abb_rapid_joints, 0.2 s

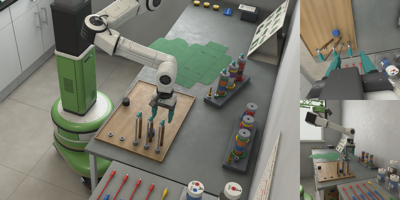R joints 108 90 -108 119 81 -74 -77, 583 -395 1013, 0 0 -100, 100 0 0, 62. Torso joints 539. Base. Camera 936 -1534 2121, -26 71 -65, 92 39 6
MoveAbsJ [107.7,90.1,-107.6,119.2,81.2,-74.5,-77.0], vmax, fine, tool0;
g_MoveTo 61.7;
Set_torso [538.6];
Set_base [0.0,0.0,0.0];

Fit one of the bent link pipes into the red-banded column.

MoveAbsJ [107.6,89.7,-108.0,119.1,80.6,-74.3,-76.9], vmax, fine, tool0;
Set_base [0.0,-0.1,0.0];
